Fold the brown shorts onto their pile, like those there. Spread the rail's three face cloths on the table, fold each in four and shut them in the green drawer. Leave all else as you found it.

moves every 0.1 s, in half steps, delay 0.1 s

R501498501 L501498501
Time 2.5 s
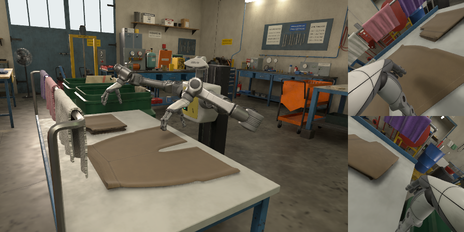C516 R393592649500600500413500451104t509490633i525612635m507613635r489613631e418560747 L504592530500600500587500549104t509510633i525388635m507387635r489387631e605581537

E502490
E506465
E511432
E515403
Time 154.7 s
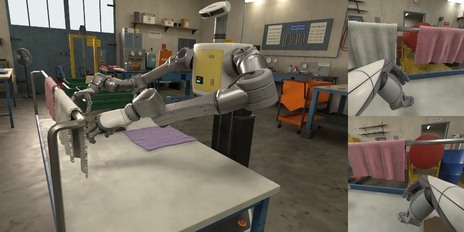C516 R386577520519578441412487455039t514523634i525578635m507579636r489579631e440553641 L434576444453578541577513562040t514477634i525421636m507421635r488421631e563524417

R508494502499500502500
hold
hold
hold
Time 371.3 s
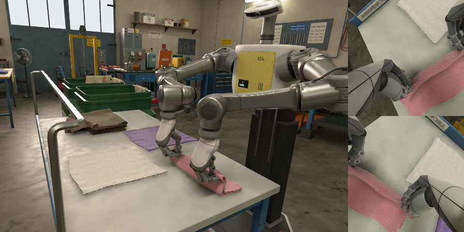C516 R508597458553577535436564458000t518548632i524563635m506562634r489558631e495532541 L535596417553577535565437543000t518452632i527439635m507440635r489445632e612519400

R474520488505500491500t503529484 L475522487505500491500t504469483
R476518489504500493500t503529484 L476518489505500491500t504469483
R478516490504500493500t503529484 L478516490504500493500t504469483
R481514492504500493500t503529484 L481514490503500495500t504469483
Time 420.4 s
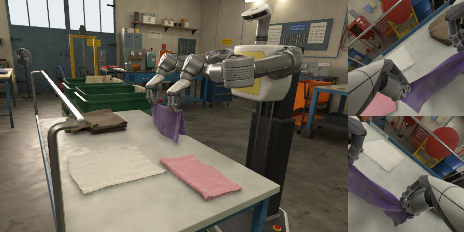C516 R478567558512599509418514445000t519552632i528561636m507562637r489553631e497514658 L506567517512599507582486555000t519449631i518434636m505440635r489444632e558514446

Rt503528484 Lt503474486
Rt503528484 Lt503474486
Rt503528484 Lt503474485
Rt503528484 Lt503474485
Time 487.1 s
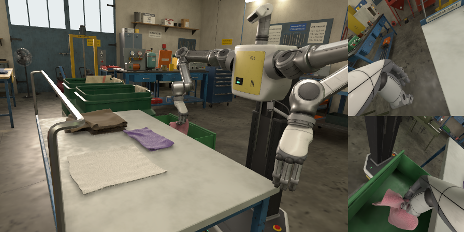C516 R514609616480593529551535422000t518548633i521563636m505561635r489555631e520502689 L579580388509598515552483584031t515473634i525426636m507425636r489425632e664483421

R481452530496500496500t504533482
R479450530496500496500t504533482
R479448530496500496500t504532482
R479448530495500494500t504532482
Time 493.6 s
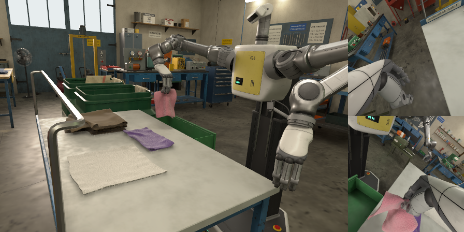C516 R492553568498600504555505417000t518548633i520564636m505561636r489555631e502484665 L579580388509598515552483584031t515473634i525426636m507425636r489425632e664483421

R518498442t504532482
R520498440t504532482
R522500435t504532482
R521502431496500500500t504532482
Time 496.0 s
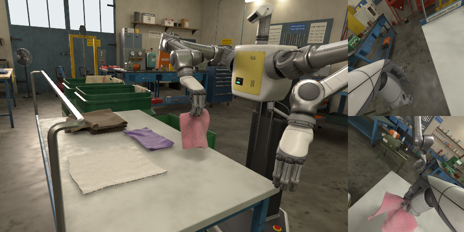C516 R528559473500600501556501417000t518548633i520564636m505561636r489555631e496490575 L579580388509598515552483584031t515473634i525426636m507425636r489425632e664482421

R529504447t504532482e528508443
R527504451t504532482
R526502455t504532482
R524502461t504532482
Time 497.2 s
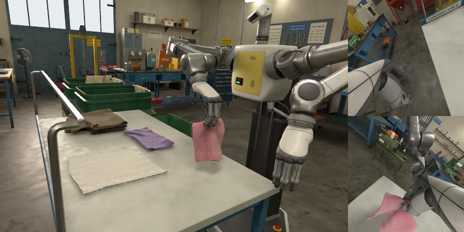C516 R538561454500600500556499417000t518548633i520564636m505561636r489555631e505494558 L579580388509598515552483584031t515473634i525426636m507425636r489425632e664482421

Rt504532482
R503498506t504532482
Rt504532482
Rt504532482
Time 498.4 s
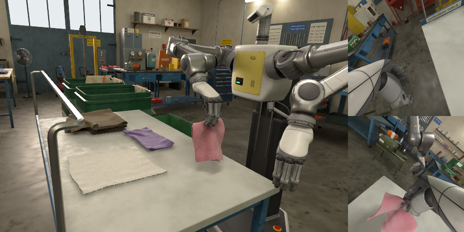C516 R538561454500600500556499417000t518548633i520564636m505561636r489555631e505494559 L579580388509598515552483584031t515473634i525426636m507425636r489425632e664482421

Rt504532482 E612486
Rt504532482 E622485
Rt504532482 E615486
R501496503t504532482 E589490
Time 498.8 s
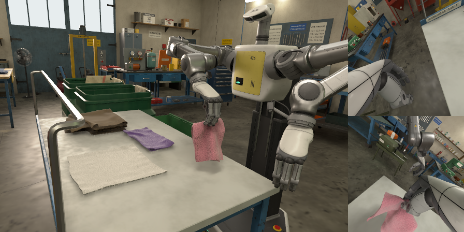C516 R538561454500600500556499417000t518548633i520564636m505561636r489555631e505494559 L579580388509598515552483584031t515473634i525426636m507425636r489425632e664482421

Rt504532482
Rt504532482
Rt504532482
Rt504532482
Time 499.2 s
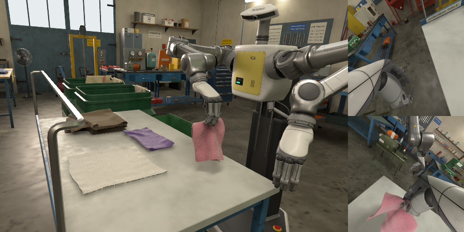C516 R538561454500600500556499417000t518548633i520564636m505561636r489555631e505494559 L579580388509598515552483584031t515473634i525426636m507425636r489425632e664482421

Rt504532482
Rt504532482
Rt504532482
R500500503t504532482
R500506503t504532482
R502514504t504532482
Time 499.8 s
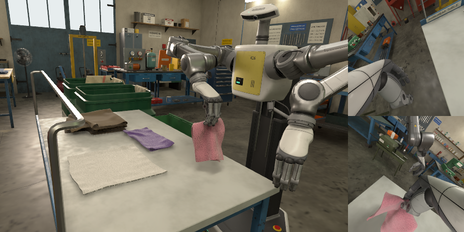C516 R538561454500600499556499417000t518548633i520564636m505561636r489555631e505494559 L579580388509598515552483584031t515473634i525426636m507425636r489425632e664482421

R502518504502502501500t504532482
R502520504t504532482
R502518501t504532482e506510492
R502518501t504532482e506508492
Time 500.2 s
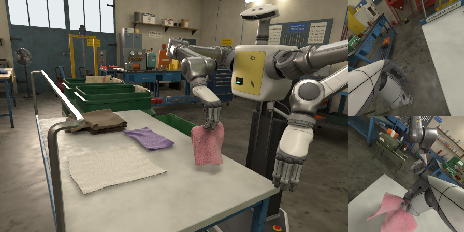C516 R538566454500600501555501416000t518548633i520564636m505561636r489555631e505496558 L579580388509598515552483584031t515473634i525426636m507425636r489425632e664482421

R500518503t504532482
R502520504t504532482
R502518501t504532482
R505514496t504532482
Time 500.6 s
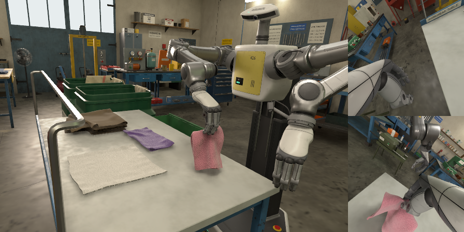C516 R538571453500600501555500416000t518548633i520564636m505561636r489555631e506498557 L579580388509598515552483584031t515473634i525426636m507425636r489425632e664482421

R507512490t504532482
R510510483t504532482
R511510478t504532482
R511510478t504532482
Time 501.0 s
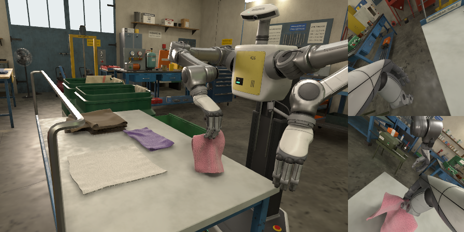C516 R539573450500600501555501416000t518548633i520564636m505561636r489555631e509501553 L579580388509598515552483584031t515473634i525426636m507425636r489425632e664482421

R507510483t504532482
R504510488t504532482
R503514492t504532482
R501516496t504532482
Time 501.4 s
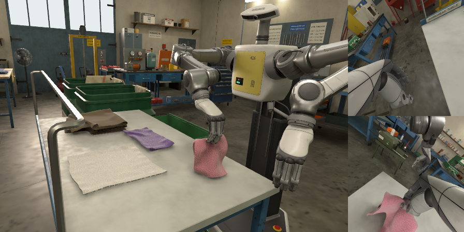C516 R540576446500600501555501416000t518548633i520564636m505561636r489555631e511504550 L579580388509598515552483584031t515473634i525426636m507425636r489425632e664482421

R501516498t504532482
R500516500t504532482
R500516500t504532482
R499512502t504532482
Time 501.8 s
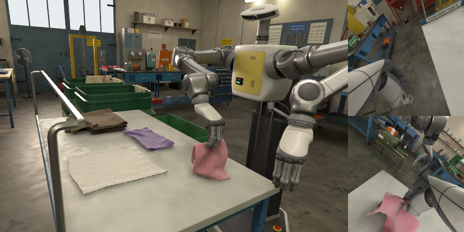C516 R540580445500600501555501416000t518548633i520564636m505561636r489555631e512507549 L579580388509598515552483584031t515473634i525426636m507425636r489425632e664482421

R500506503t504532482
R500500503t504532482
Rt504532482
Rt504532482
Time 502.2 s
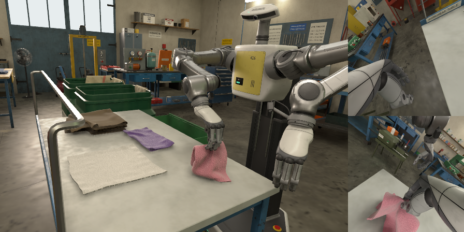C516 R540581445500600500555500416000t518548633i520564636m505561636r489555631e512508549 L579580388509598515552483584031t515473634i525426636m507425636r489425632e664482421

Rt504532482
Rt504532482
Rt504532482
Rt504532482
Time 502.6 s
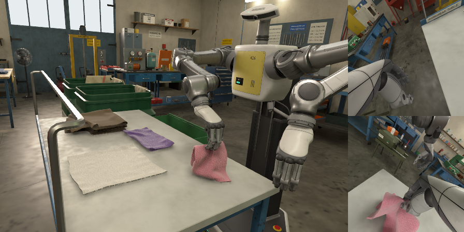C516 R540581445500600500555500416000t518548633i520564636m505561636r489555631e512508549 L579580388509598515552483584031t515473634i525426636m507425636r489425632e664482421

Rt504532482
Rt504532482
Rt504532482
Rt504532482
Rt504532482
R503502500t504532482
R504508498t504532482
R507512497t504532482
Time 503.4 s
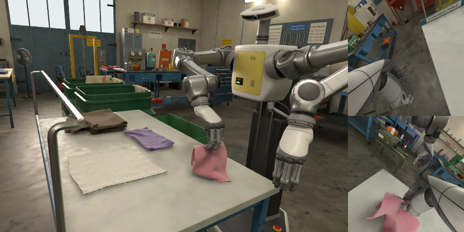C516 R540582445500600500555500416000t518548633i520564636m505561636r489555631e513509548 L579580388509598515552483584031t515473634i525426636m507425636r489425632e664482421

R507514497t504532482e513510489
R507514497t504532482e514508488
R504514498497500500500t504532482
R503516500t504532482
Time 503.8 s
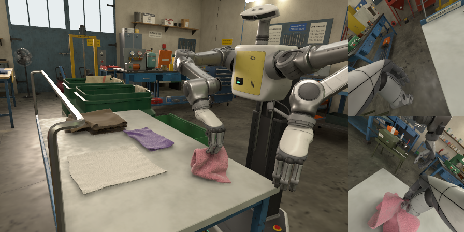C516 R541585443500600500555500416000t518548633i520564636m505561636r489555631e515510547 L579580388509598515552483584031t515473634i525426636m507425636r489425632e664482421

R502518501t504532482
R503518502t504532482
R502518504t504532482
R500518507t504532482
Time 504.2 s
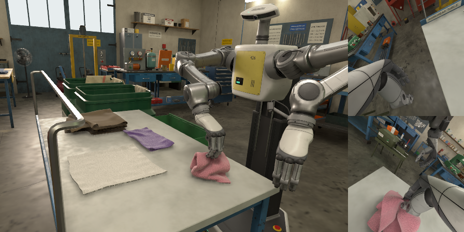C516 R541589443500600500555500416000t518548633i520564636m505561636r489555631e515513547 L579580388509598515552483584031t515473634i525426636m507425636r489425632e664482421

R497520510t504532482
R497520510t504532482
R497518510t504532482
R497518510t504532482
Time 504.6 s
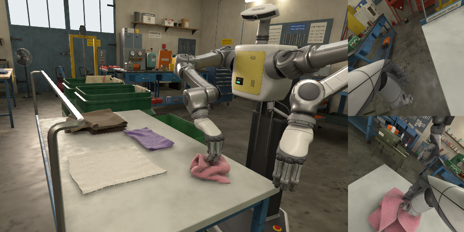C516 R540594444500600500555500416000t518548633i520564636m505561636r489555631e515516548 L579580388509598515552483584031t515473634i525426636m507425636r489425632e664482421

R497518510t504532482
R497518508t504532482
R498516506t504532482
R501516506t504532482
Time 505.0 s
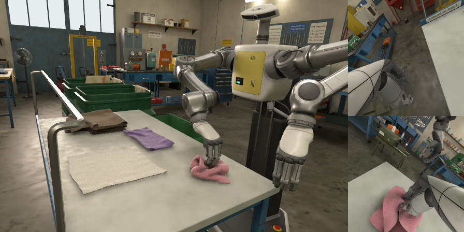C516 R539598445500600499555500416000t518548633i520564636m505561636r489555631e515519548 L579580388509598515552483584031t515473634i525426636m507425636r489425632e664482421

R500516507t504532482
R498516506t504532482
R498516506t504532482
Rt504532482
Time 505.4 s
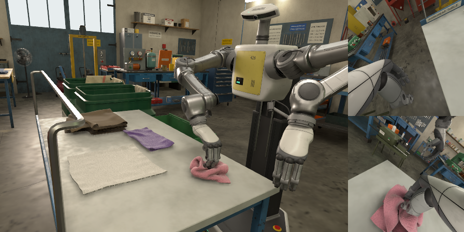C516 R539600446500600499555499416000t518548633i520564636m505561636r489555631e515521549 L579580388509598515552483584031t515473634i525426636m507425636r489425632e664482421

Rt504532482
Rt504532482
Rt504532482
Rt504532482
Rt504531483
R500504503t502521490i501481492m501491496r500502500e506500495
R500500503t500504498i502490497m501496499r500505500e506498492
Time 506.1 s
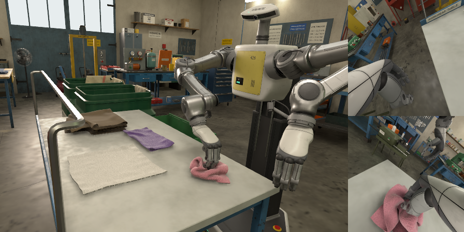C516 R539600446500600499555499416000t518548633i521564636m505561636r489555631e515521548 L579580388509598515552483584031t515473634i525426636m507425636r489425632e664482421

R501500506t498489501i503500499m501503499r500509500
R501500506t498492501i503497499m501500499r500506501
R501498506t498489501i503501499m501504499r500509501
R502496504t499492501m501503500
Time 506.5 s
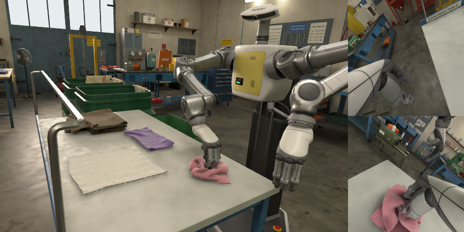C516 R539600446500600499555500416007t517540634i525563635m506563635r489562631e515520548 L579580388509598515552483584031t515473634i525426636m507425636r489425632e664482421

R502492504t498489501i501505500m501507501r500510501
R503490502t499492501m501505501
R502486504t498491500i500508500m501507500r500509500
R502482504t499492500i500510500m500506500r499510499
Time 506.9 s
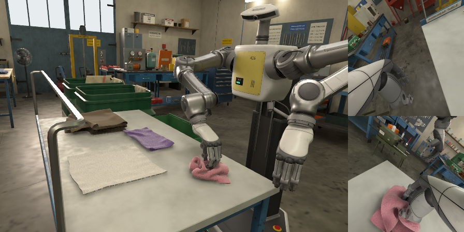C516 R539598446500600499555500416023t515529635i526568635m507569635r489572632e514518549 L579580388509598515552483584031t515473634i525426636m507425636r489425632e664482421

R500480503i500511500m499508500r500509499
R500478503i499507500r500504500
R501478506t500499500i499503500
R500476507r500498501
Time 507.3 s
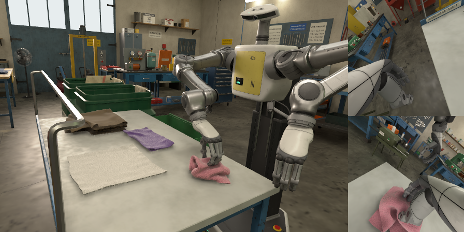C516 R539594446500600499555500416038t514523634i525578635m506577635r489580631e513516549 L579580388509598515552483584031t515473634i525426636m507425636r489425632e664482421

R500474510
R498472513r500499500
R497470518500504500500e489472509
R495470521500510500500
